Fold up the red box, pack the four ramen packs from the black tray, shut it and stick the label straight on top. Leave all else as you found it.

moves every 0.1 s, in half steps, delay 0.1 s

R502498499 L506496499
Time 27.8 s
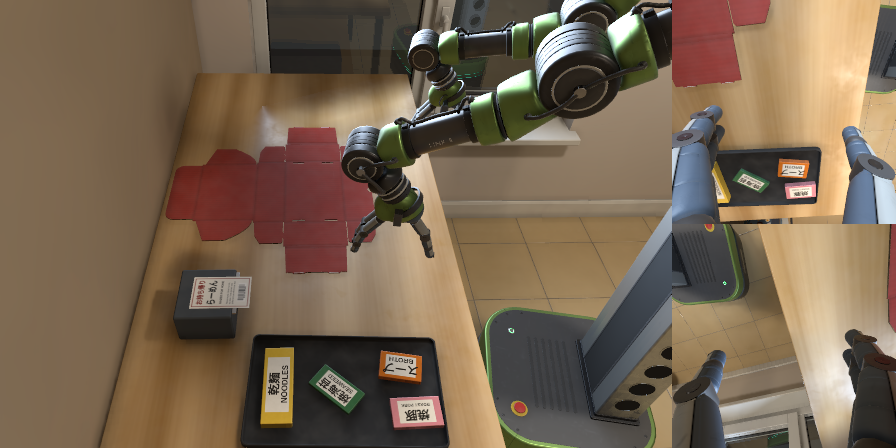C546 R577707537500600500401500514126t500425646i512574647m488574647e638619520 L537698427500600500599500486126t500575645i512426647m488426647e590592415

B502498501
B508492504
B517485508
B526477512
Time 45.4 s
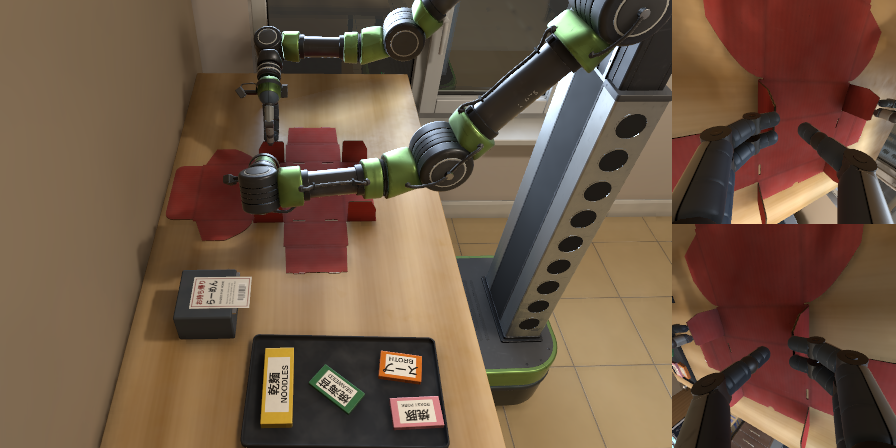C546 R467710530503589455495545589019t500476646i512513643m488512643e551655568 L471709475498589546495454589020t500524645i512487644m488487643e558655447

R507510445i500508503m500508503 L501508555i500493503m500493503
R506524451494500500500i500508503m500509503 L502524549504500501500i500492502m500493502
R506538459492500500500i500508502m500509502 L500536541508498500500i500492502m500493502
R506548466i500509502m500510502 L500546533i500492502m500492502
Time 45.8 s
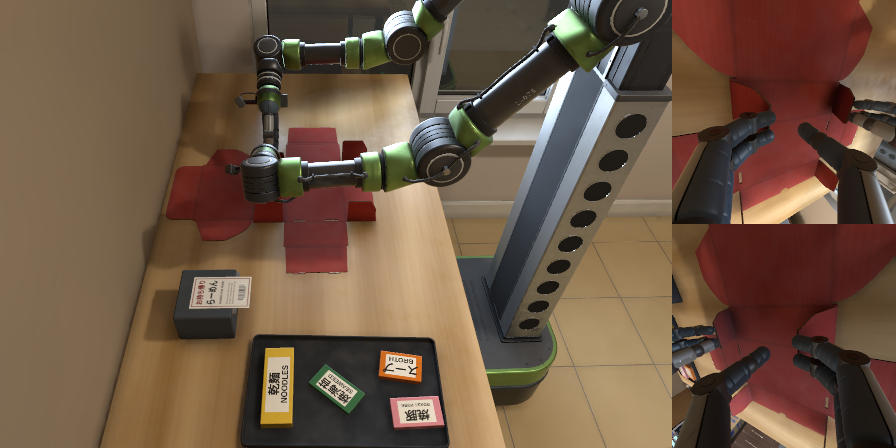C546 R468711520502588453495547588024t500476646i512517646m488517646e551656564 L470711486498588548495452588024t500524645i512483646m488483646e558656450

R503548470i500507501m500505501 L501546529i500494501
R501544479i500505501m500500499 L501544520i500499500
R503540489i500501500 L503540512500500502500m500499499
R505534497i500499500 L503534503i500501499m500500499
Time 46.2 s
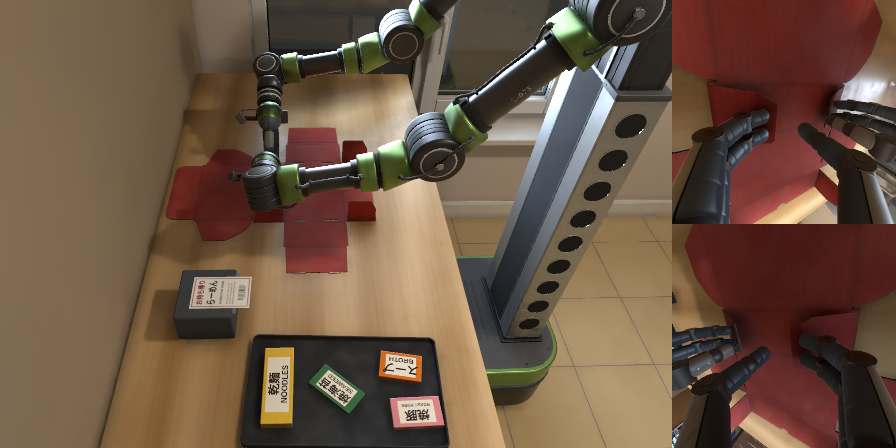C546 R468720515503587451495549587031t500476646i512525647m488524647e549654563 L470720491498587550494450586031t500524645i512476647m488476647e555654452

R504524499 L504524501
Ri500499500 L502512500m500501500
R501502498 L502502501
R501478498i500502501m500501501 L502476500i500499501m500499501
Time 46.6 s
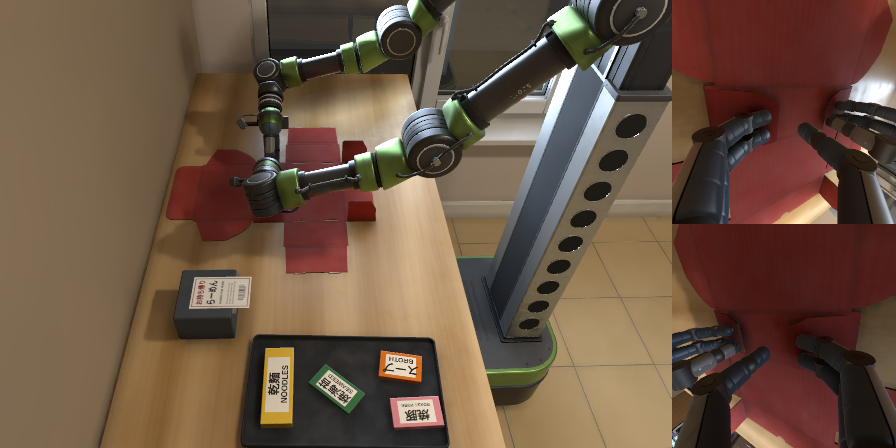C546 R468723515502587451495549587028t500476646i512521646m488522645e547651562 L470723491497587550495450586029t500524645i512478646m488478646e553652452

R504446499m500502502 L504444499
R516414506500500500500i500502501m500501501 L515414492498500500500m500499501
R535402516502500500500 L536402487
R566424527506500500500i500500499 L567424481494500500500
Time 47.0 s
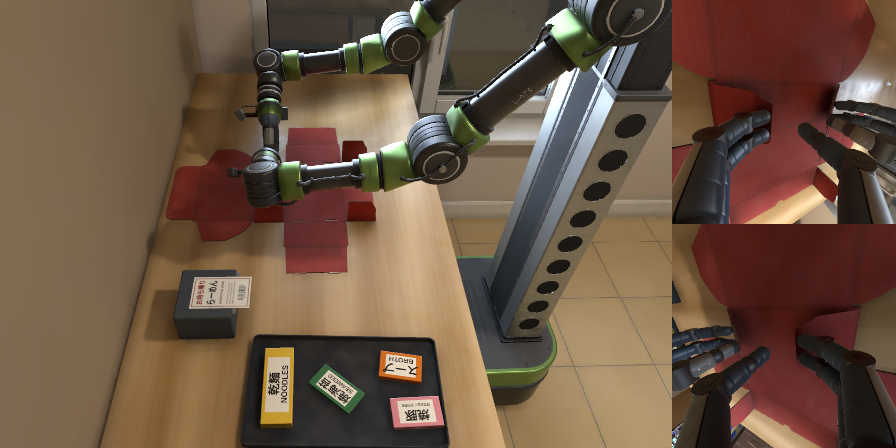C546 R469714516502587451495549587030t500476646i512524647m488524647e551655563 L470714490497587549495451587030t500524645i512477647m488476647e557655452

R591456535510500500500i500499500 L595456474489500499500m500501500
R608486545515500501500 L611486466485500499500
R604500554515500501500 L611500456485500499500
R580510575515500501500 L586510433485502499500
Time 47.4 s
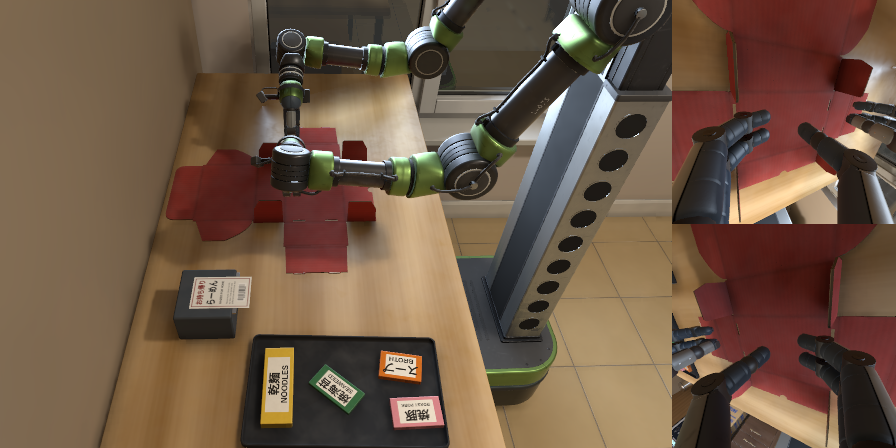C546 R482707521502590456495544589030t500476646i512523647m488524647e566665564 L484706486497590544495455589030t500524645i512477647m488477647e573665452

R550516595514500499500 L558518409487502497500
R521522610514500499500 L531522393487502497500
R506524616514500499500 L519526386487500497500
R502526617512500499500 L514526383487500499500
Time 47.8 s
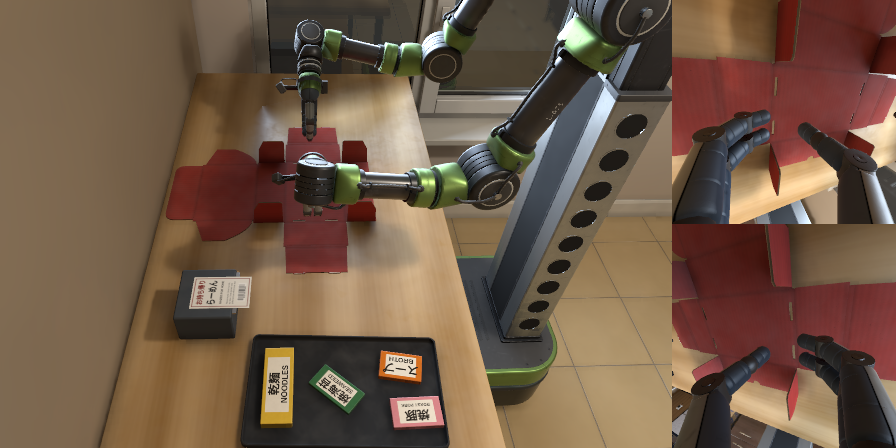C546 R492710539501593464495536593030t500476646i512523647m488524647e577670568 L496709470498593536495464593030t500524645i512477647m488477647e583670450

R505524618513500501500 L514524383485500499500
R505524618515500501500 L514524383485500499500
R504528614515498501500 L513528387485500499500
R501550597512500499500 L511550404489500499500
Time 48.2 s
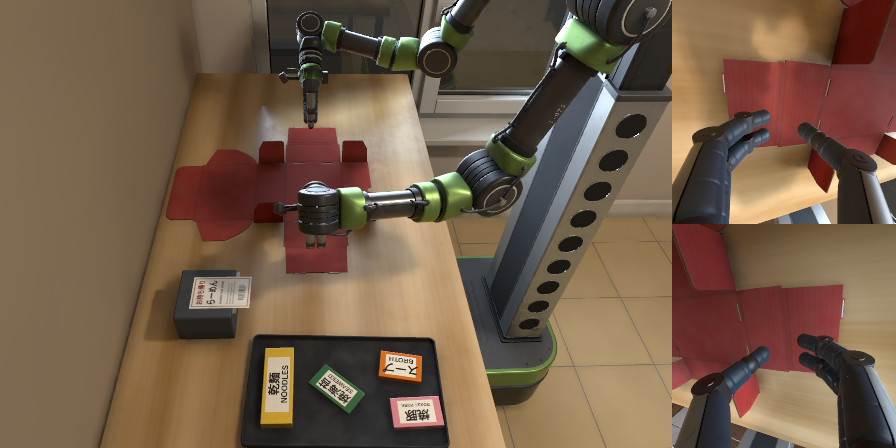C546 R492714559501596471495529596030t500476646i512523647m488524647e576669573 L499714449498596529494471596030t500524645i512477647m488477647e583669445

R503568571508500500500 L509568430491500498500
R501558539 L507558461
R502530518 L504530483
hold
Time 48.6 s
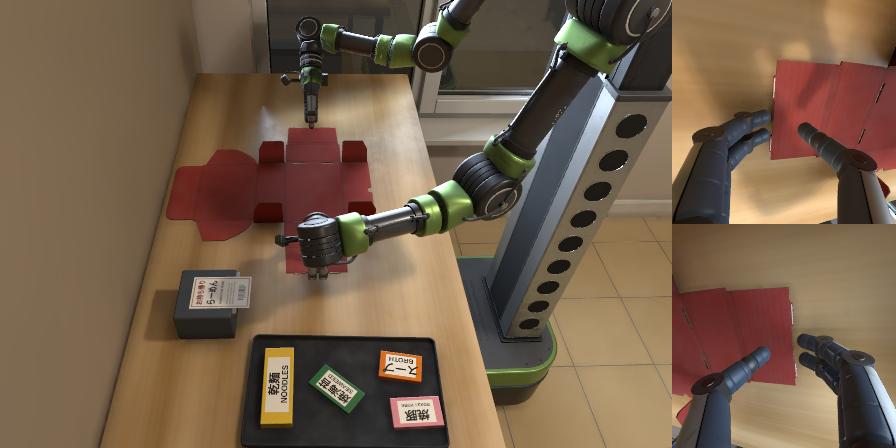C546 R492724571501597475495525597030t500476646i512523647m488524647e573668577 L500724438499597525494475597030t500524645i512477647m488477647e581668441

L502500500
hold
hold
hold
hold
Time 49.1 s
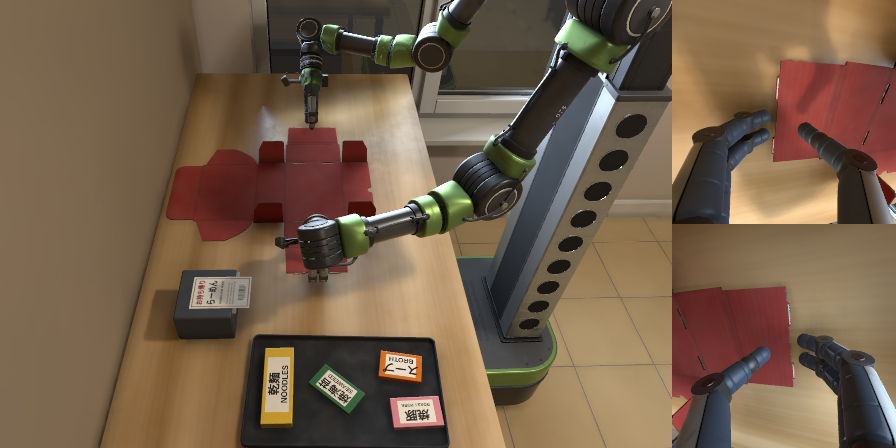C546 R492725571501597476495524597030t500476646i512523647m488524647e573668577 L500724437499597524494476597030t500524645i512477647m488477647e581668441

R501506496502500500500 L500506502
R502512491 L500512506
R501510479 L500510518
R501504473 L500504527
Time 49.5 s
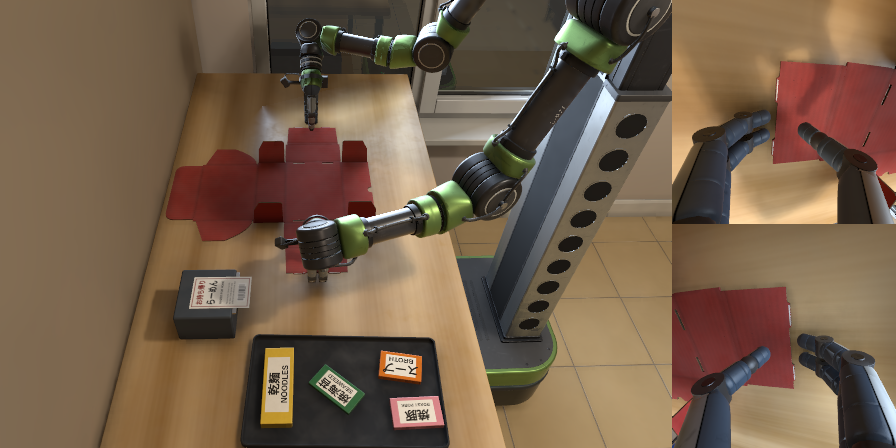C546 R492726571501597477495523597030t500476646i512523647m488524647e573668577 L500725438499597524494476597030t500524645i512477647m488477647e581668441

R502498477 L501498522
L501496512
R503492495 L501492506
R503488495i500499499m500499499 L501488504500502500500m500501499
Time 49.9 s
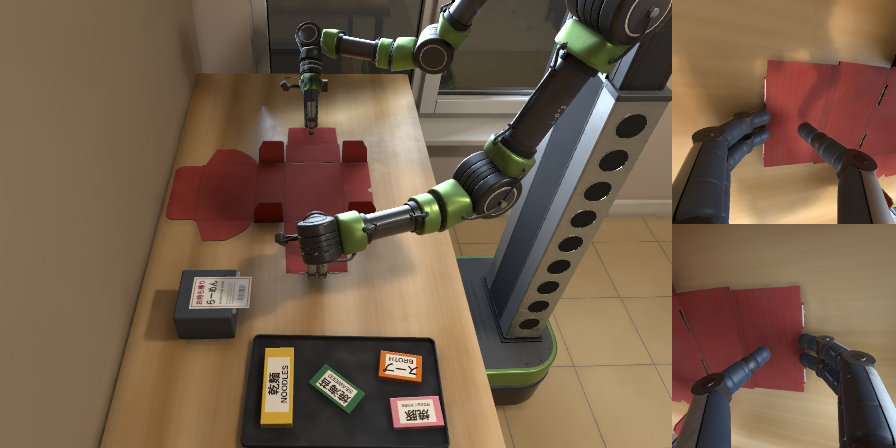C546 R492726568501597477495523597031t500476646i512524647m488524647e574668575 L499726441499597524494476597031t500524645i512476647m488476647e581668442

R501480496 L501480504
R501476496498498499500i500498499m500498499 L501474504
R502470493496498501500 L502470508502500501500i500502499m500502499
R503466489492500502500i500497499m500496500 L503468512507498504500i500503499m500503499
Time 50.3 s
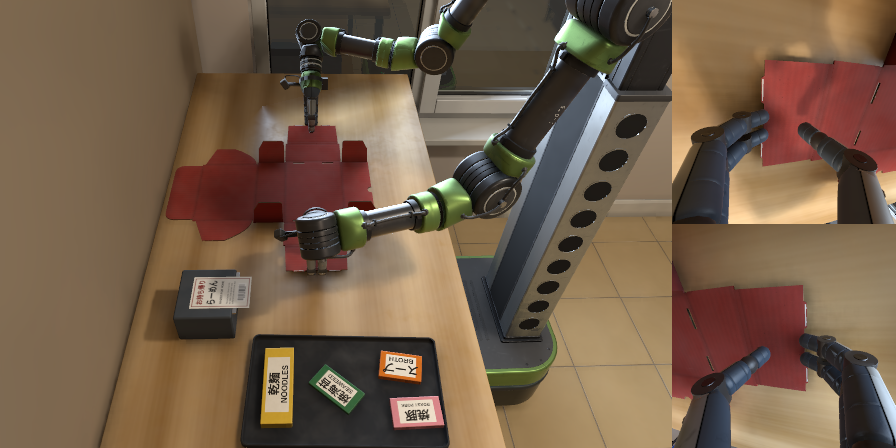C546 R492723567501597477495523597032t500476646i512525647m488525647e574668575 L499723442499597524495476597032t500524645i512475647m488475647e582668442

R504464484488502503500i500496499 L502466516514498505500m500504499
R503462479483502504500i500495499m500495499 L503464520518498506500i500506498
R503462472479502505500i500493498m500493498 L503462528520498507500m500507499
R504462466477502506500i500492498m500491498 L502460534522498507500i500508498m500508499
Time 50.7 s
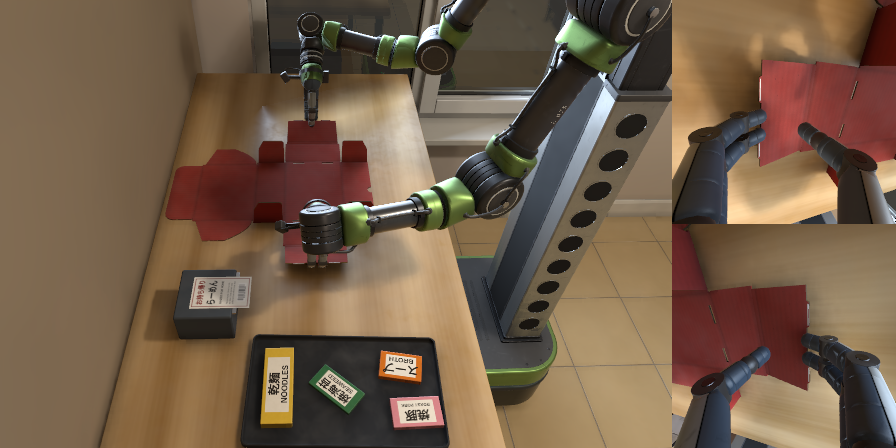C546 R492717565500596471495529596034t500476646i512527647m488528648e575669575 L499717443496596529495471595034t500524645i512473647m488472647e583669442

R504466460475502506500i500494499m500488498 L502464541525498508500m500510498
R506470457475504506500i500500501m500483497 L502470543525498508500i500501500m500516497
R505482462478502503500i500502501m500479496 L501482537520498507500i500498501m500519497
R503492470482502502500i500502501m500477496 L501494529516498504500m500521497
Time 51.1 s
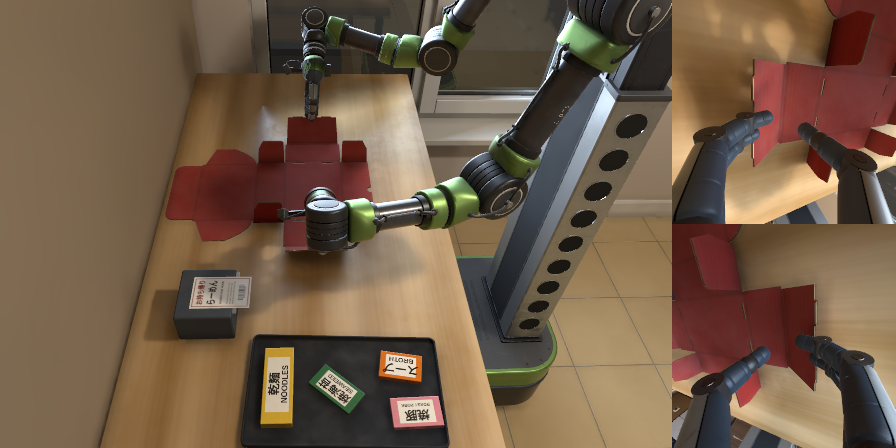C546 R493710560496592460495540592035t500476646i512521646m488535648e577669575 L499710449491591540495460591034t500524645i512480646m488467647e585669443

R501490489m500482497 L500490510511498501500m500515498
R502480510496502499500i500503501m500494500 L502478501t500496500i500503501m500505501
R499488531508500498500m500506502 L501480531500500500500t500495500m500501502
R499504548521498495500m500510503 L500490574496500499500t500495500i500505500m500498502
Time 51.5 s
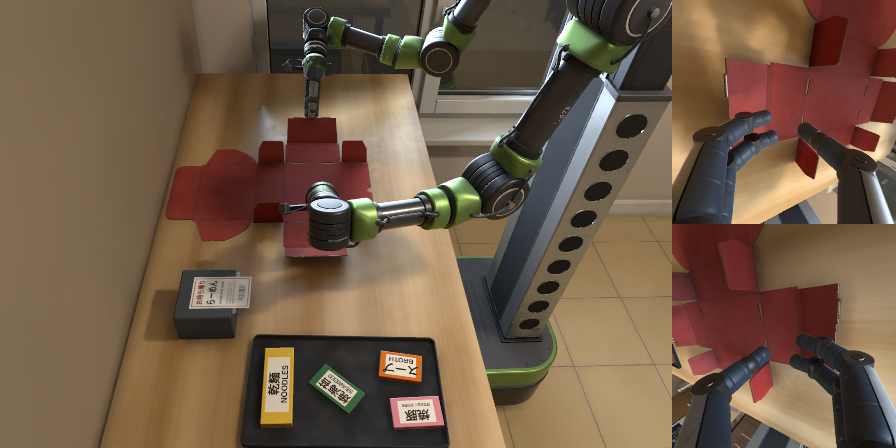C546 R493707557495589454495546589024t500476646i512522647m488512644e578670575 L499707452490588545495454589023t500523645i512478646m488487644e586670443

R499522556531496492500m500509502 L499504612494500500500t500495500i500505500
R499528554533496492500 L496510625492500500500t500497499i500503499m500502500
R499522537523496494500 L496518627492500500500t500490496i500508497m500507497
R500510518 L497524622492500500500t500497499i500502499m500501499
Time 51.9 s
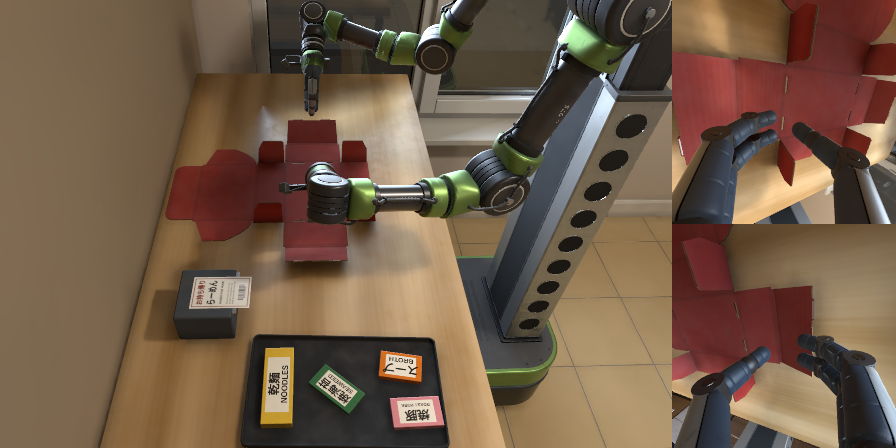C546 R492710566499595468495532595029t500476646i512523647m488522646e575668576 L498707467490590542495457590015t500517645i512484647m488486646e588671449

L498540616492500500500t500494498i500505499m500504499
L498554608492500500500t500504503i500497502m500495502
R502498500 L498568601492500500500t500504502
L498574591492500500500i500497501
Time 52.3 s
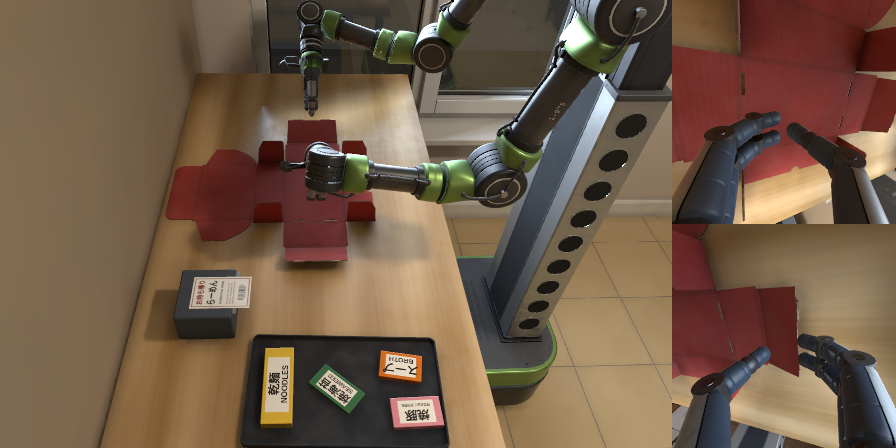C546 R492711568501596473494527596030t500476646i512523647m488523646e574668576 L497713488491592537495462593006t500512644i512488645m488489645e589672454

L499574564
L501566531
L502544508
hold
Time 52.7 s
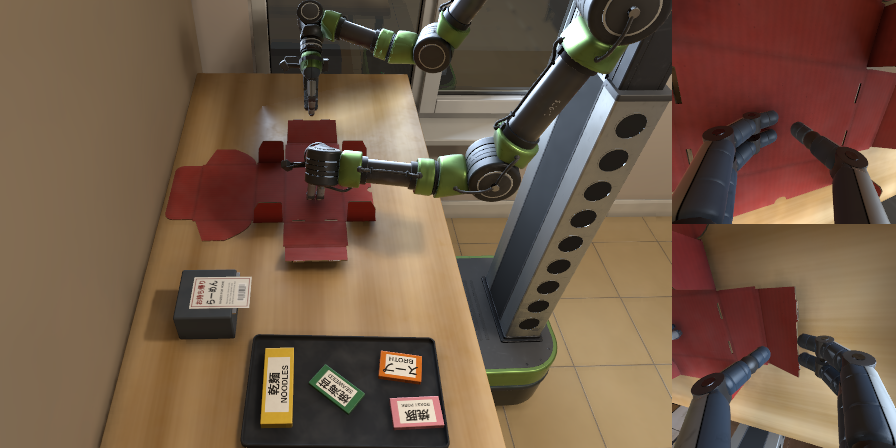C546 R492711568501596473494528596030t500476646i512523647m488523646e574668576 L496726500492594533495466594013t500516645i512485646m488486646e588671458

Li500497502m500495503
Li500495503m500493504
Lm500492504
Li500493503m500490505
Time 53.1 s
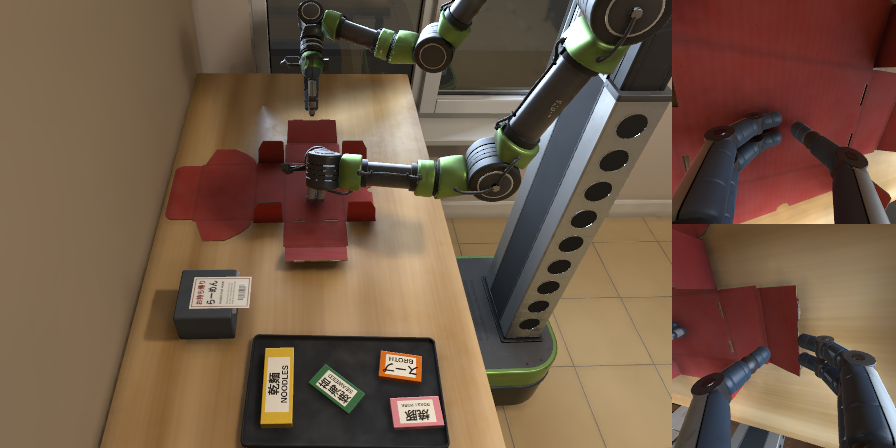C546 R492711568501596473494527596030t500476646i512523647m488523646e574668576 L496727500491594533495466594009t500516645i512489644m488491643e588671458

Li500492503m500489505
R500500500 Li500492504m500488506
R498502500 Li500491504m500487506
Li500491504m500486506
Li500490504m500485506
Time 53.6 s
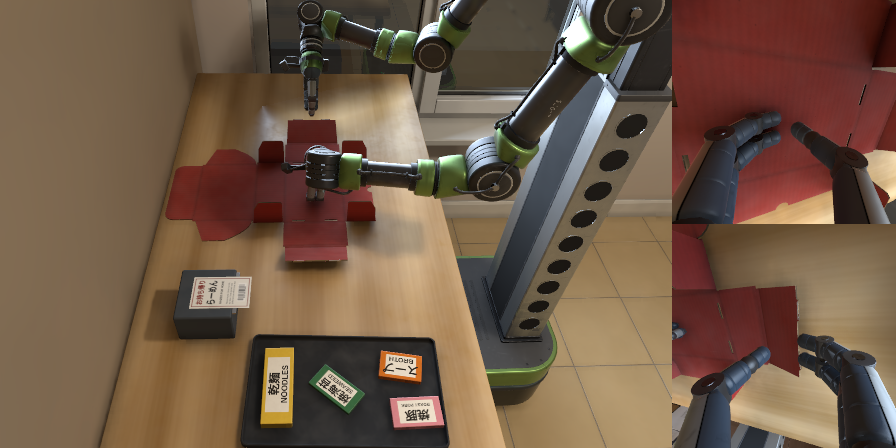C546 R492711568501596473494527596030t500476646i512523647m488523646e573668576 L496727500491594534495466594010t500516645i512488645m488490644e587671458

Li500490504m500485506
Li500489504m500484506
Lm500483506
R501518504502502500500 Li500488504m500482506
R501552512504502499500 Lm500481507
R500576510
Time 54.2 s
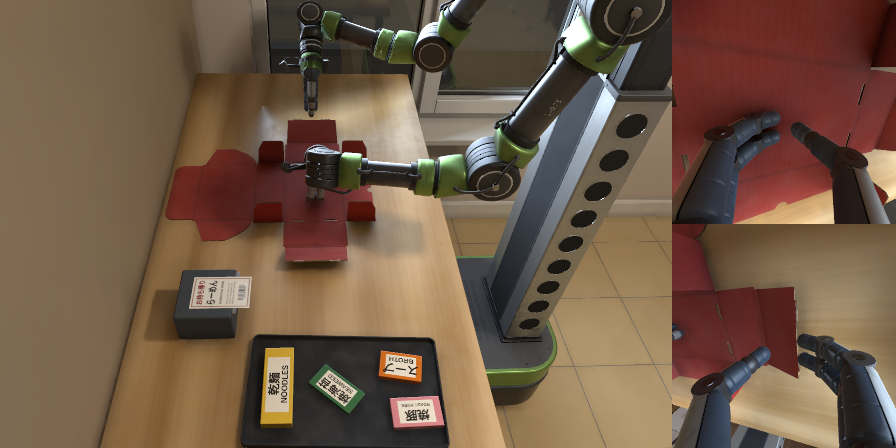C546 R492713569501596473495527596030t500476646i512523647m488523646e573668576 L496726500491594534495466594011t500516645i512487646m488489645e587671458

R501578498 Li500487504m500480507
R501556477499500502500 Li500487504m500479506
R502530460492502508500 Lm500479506
R503510446482504509500 Li500487504
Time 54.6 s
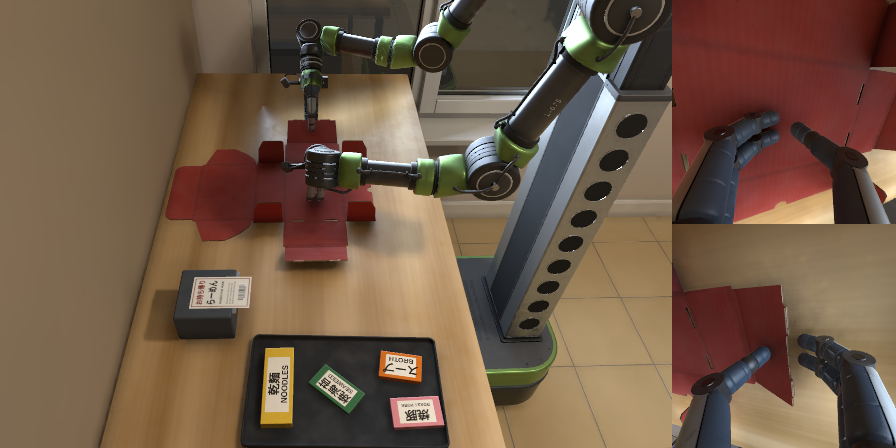C546 R492725568501596473495527596030t500476646i512523647m488523646e573668576 L496726500491594534495466594012t500516645i512486646m488488646e587671458

R505500439475504506500 Lm500478506
R504496433472502503500 Lm500477506
R504498433475500500500 Li500486504m500477507
R502498440484500500500 Lm500476507
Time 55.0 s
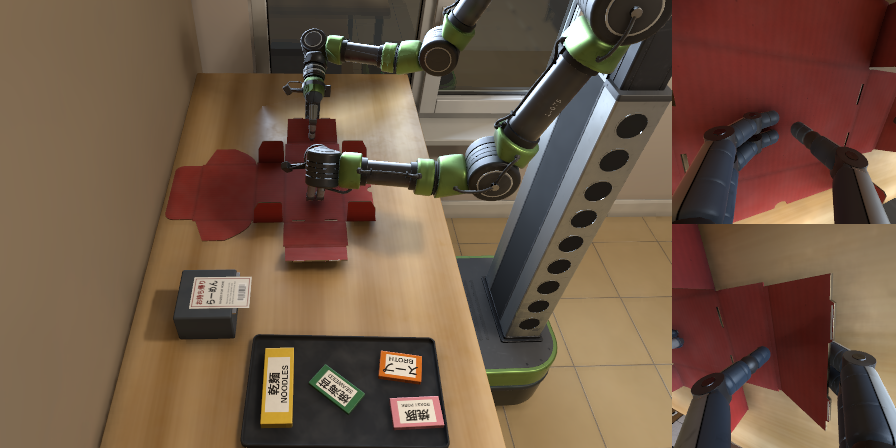C546 R493725559497592462496538592030t500476646i512523647m488523646e576669574 L496726500491594534495466594012t500516645i512486647m488488646e587671458

R501498452
R502492467496500501500i500499500 Lm500476506
R501482479499502504500 Lm500475506
R502468485502504508500i500497499m500498500
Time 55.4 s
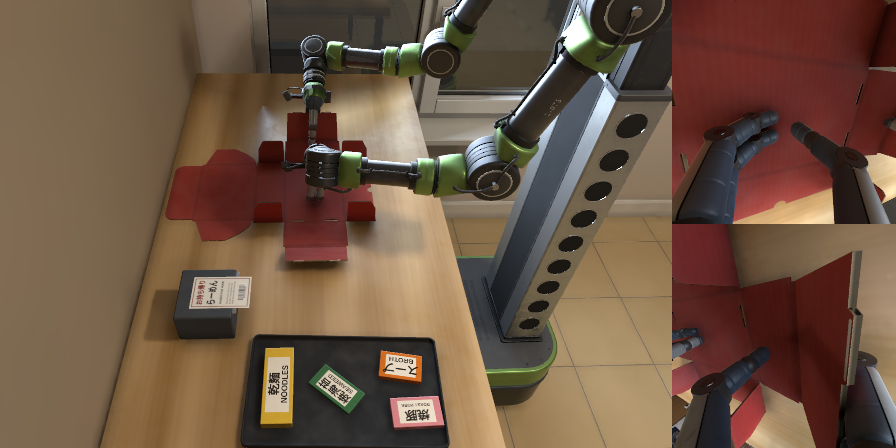C546 R493724550497589455496545589031t500476646i512525647m488525647e577670573 L496726501491594534495466594013t500516645i512485647m488487646e587671458

R502454485506504509500
R502444475513504509500t500496500i500501499m500501500 Lm500474506
R503442462519504510500m500502500
R503444448521504511500t500494500i500505499m500506499 Lm500473506
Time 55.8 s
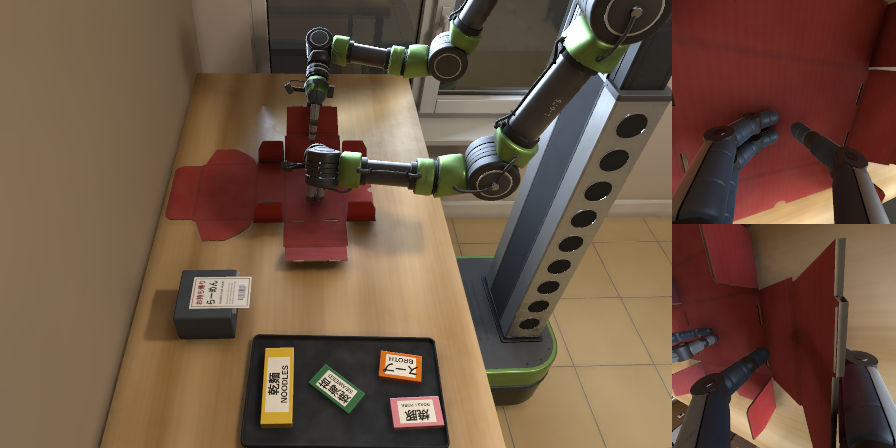C546 R494717546491591459495540591034t500474646i512526647m488525647e582671571 L496726501491594534495466594013t500516645i512485647m488487646e587671458

R504450435523504511500i500504499m500506499 Li500486503
R505460431519504512500t500496500i500504500m500506499
R505472431511502512500i500503500 Lm500472506
R504484443504502509500i500501500
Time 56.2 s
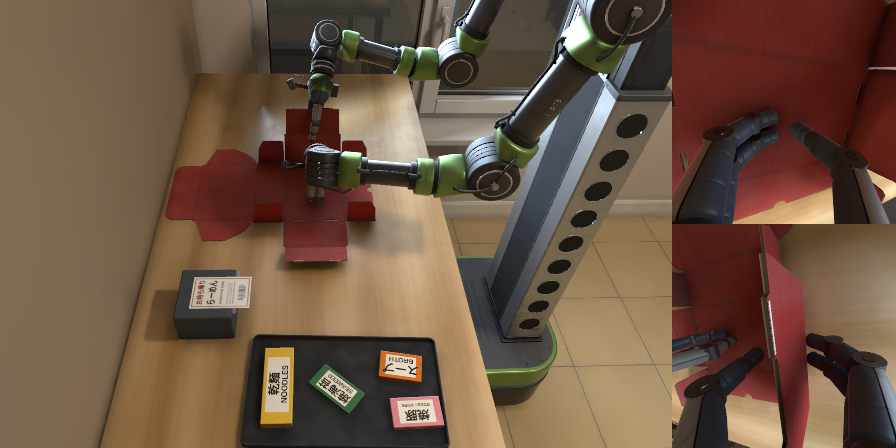C546 R494709536484595472495528596047t500469646i512532646m488533646e587673567 L496726501491594534495466594013t500516645i512485647m488487646e587671458

R502492458m500499500 Lm500471506
R501486477i500498500m500498500 Li500487503
R500472492m500497500
R499450502i500497500m500496500 Lm500470505
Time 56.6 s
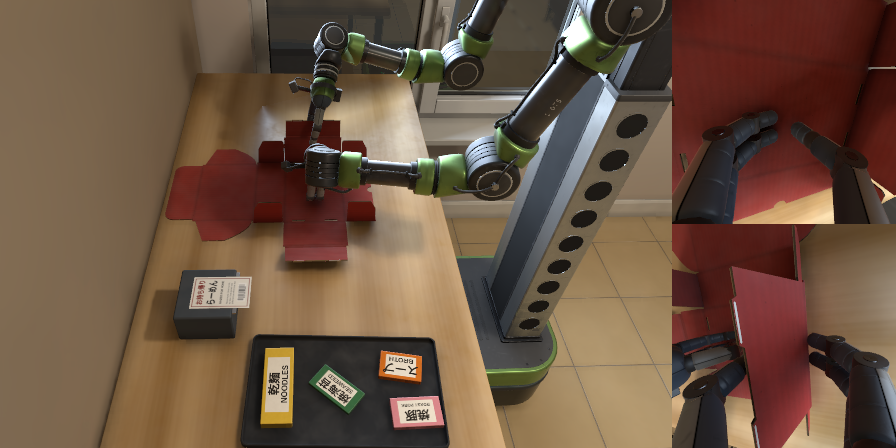C546 R495706530481594473495527596049t500468646i512533646m488535646e589673565 L496726501491594534495466594014t500516645i512484647m488487646e587671458

R500428508i500498500
R500414506i500499500m500496500 Li500488503
R499408504500500500500m500496500 Lm500470505
R499418496500500502500
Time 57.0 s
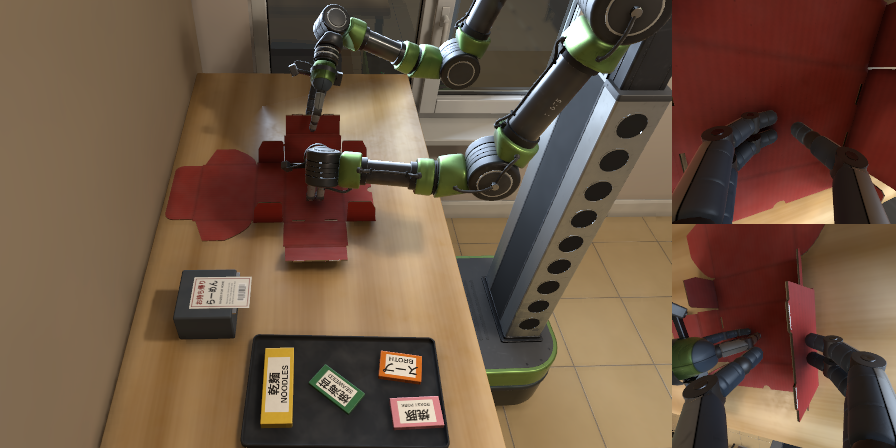C546 R495694531481594472495527596046t500468646i512531647m488532647e587673565 L496726501491594534495466594014t500516645i512484647m488486646e587671458

R500438492 Lm500469505
R501464487 L505504480t500508500i500480502m500460503
R500482492m500501500 L505470453i500479501m500458502
L506442426i500479501m500458502
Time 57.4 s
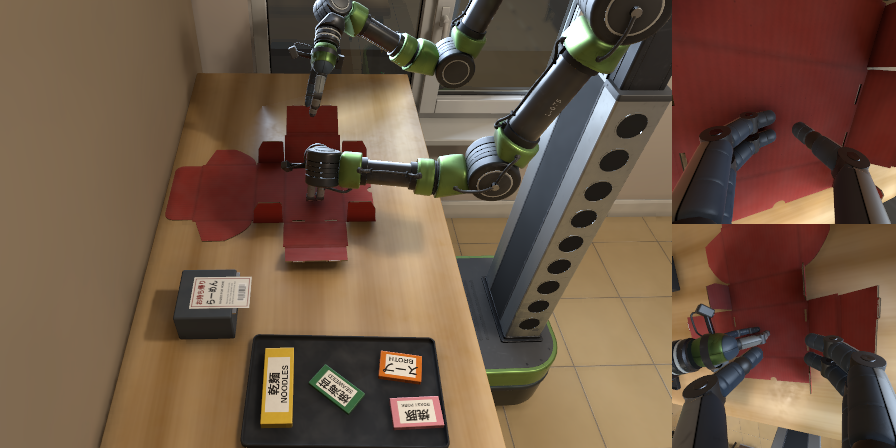C546 R495684530480594473495527596045t500468646i512531647m488529647e584672565 L496726501491594534495466594017t500518645i512482647m488484646e587671458

L506422410i500492500m500467500
R504510476497500497500t500509500i500492500m500491500 L507426397498500499500i500507499m500501499
R505532439495498489500t500512500i500488500m500488500 L509446387i500512499m500525499
R506562416492496483500t500512500i500488500m500488500 L507472379495502495500i500511499m500529498
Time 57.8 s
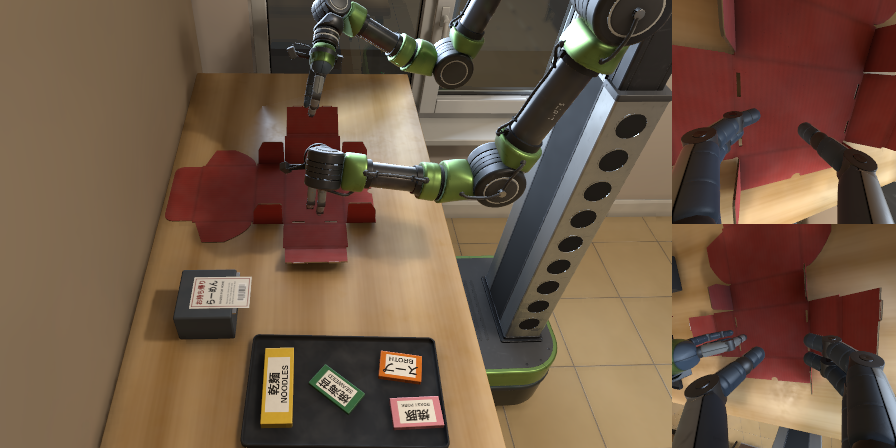C546 R494684527481594472495528596038t500472646i512528647m488527647e583672564 L497714484491594533495466594048t500524645i512468648m488450649e589672454

R502590415494494485500t500506500i500490500m500495500 L506490373495502495500m500521498
R502612434495496487500t500505500i500495500m500495500 L503498371495502495500
R501626452496496491500t500503499i500498499m500497499 L506500373495502495500
R504632466494498493500t500511496i500493497m500491497 L506498373493502496500
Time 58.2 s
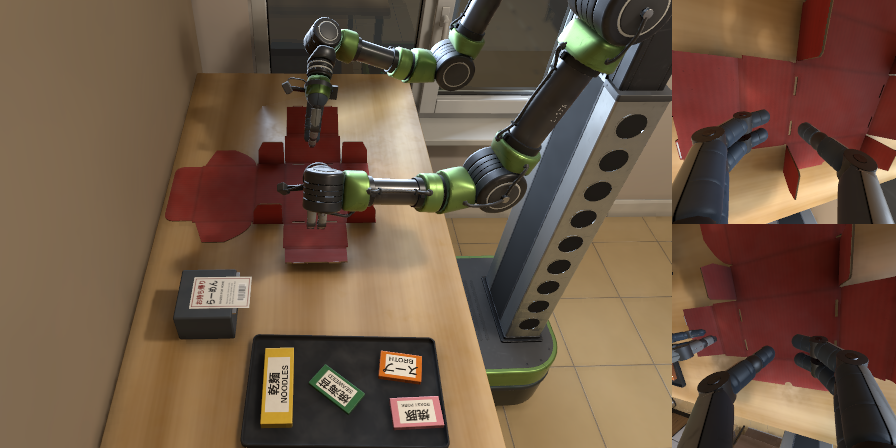C546 R495698515490594469495531595019t500481646i512517647m488518647e583672562 L498712465494595531495468595031t500524645i512476647m488475647e587671449

R504634474497498495500t500504498i500497499m500497499 L508498374492502494500m500501500
R505620480497498497500t500509497i500493498m500494498 L505496396
R503598487t500496502i500502502m500502502 L505498437
R501566496t500501500i500500501m500499500
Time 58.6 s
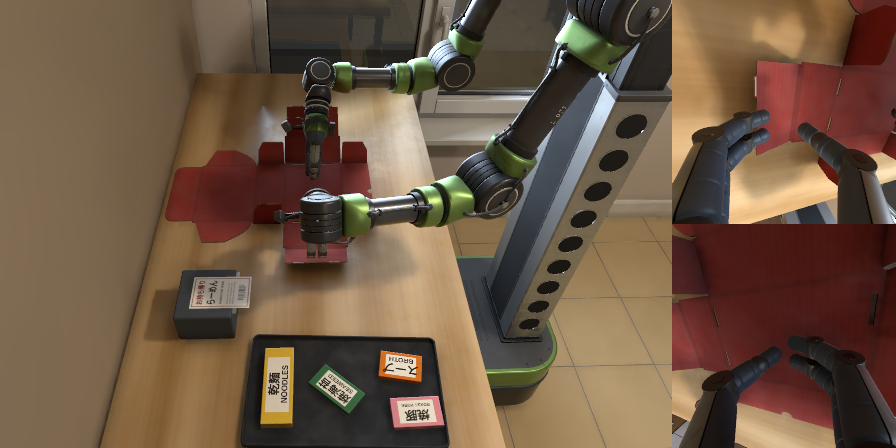C546 R495723509495594466495533594004t500490643i512511645m488512645e582671561 L499711442497596528495472596030t500524645i512476647m488477647e582668442

Rt500494503i500504502m500503502
R503516503m500506503
Ri500507503m500509504
Ri500509504m500511505
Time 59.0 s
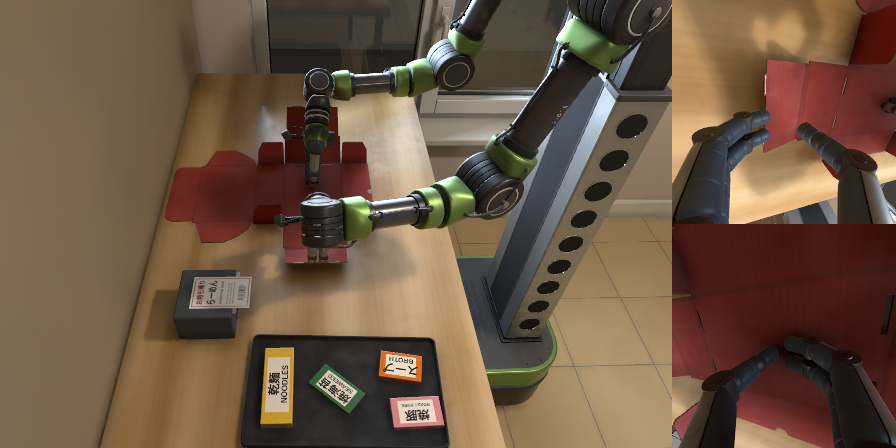C546 R495727509494594466495534594006t500485646i512509644m488507643e582671560 L500711440497596528495472596030t500524645i512476647m488477647e581668441

Ri500510504m500513506
R504512499i500511505m500515507
Ri500513505m500516507 L500500500
Ri500514505m500518507 L498500500
